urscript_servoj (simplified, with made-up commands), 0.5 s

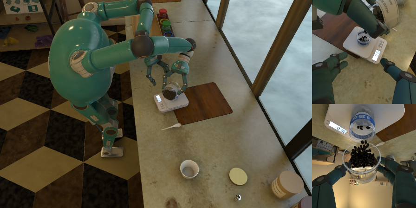R joints 131 49 -128 80 -67 112 -115, 456 -340 130, -41 -66 -62, 86 -50 -3, 62, tips 0 -43 145, 12 37 146, -12 36 146. L joints 115 20 -75 98 -110 64 -32, 410 -235 107, 38 -50 -78, -80 -60 0, 78, tips 0 48 146, 12 -46 147, -12 -47 146. Torso joints 464. Base. Camera 283 -1107 983, 7 62 -78, 99 -10 1
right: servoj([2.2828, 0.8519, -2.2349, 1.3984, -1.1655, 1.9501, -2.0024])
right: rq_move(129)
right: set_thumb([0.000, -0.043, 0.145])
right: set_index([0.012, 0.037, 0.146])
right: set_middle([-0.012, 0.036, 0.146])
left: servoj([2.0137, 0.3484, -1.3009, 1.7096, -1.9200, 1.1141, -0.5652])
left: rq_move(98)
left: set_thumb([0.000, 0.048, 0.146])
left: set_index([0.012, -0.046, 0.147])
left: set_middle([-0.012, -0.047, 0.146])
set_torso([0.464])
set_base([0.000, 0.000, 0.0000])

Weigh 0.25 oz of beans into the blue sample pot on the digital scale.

right: servoj([2.3289, 1.0171, -2.1844, 1.5239, -1.1623, 1.8246, -1.9727])
right: rq_move(158)
right: set_thumb([0.000, -0.004, 0.133])
right: set_index([0.012, 0.004, 0.137])
right: set_middle([-0.012, 0.004, 0.137])
left: servoj([2.0131, 0.3508, -1.3003, 1.7109, -1.9200, 1.1133, -0.5657])
left: set_thumb([0.000, 0.049, 0.146])
left: set_index([0.012, -0.047, 0.147])
left: set_middle([-0.012, -0.046, 0.147])
set_base([0.000, 0.000, -0.0004])
